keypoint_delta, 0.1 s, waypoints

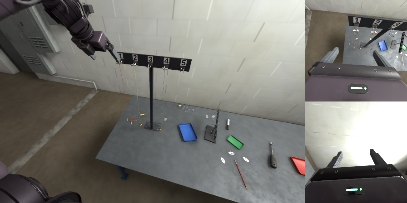R 499 95 284, 39 -5 92, -18 -98 3, 87. L -207 197 499, 15 84 52, 97 0 -26, 110. Base. Head 15 42. Camera 889, 0 67 74, 100 0 0

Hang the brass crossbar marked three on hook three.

R521547530525527466609537443 L494498502499501499500500500
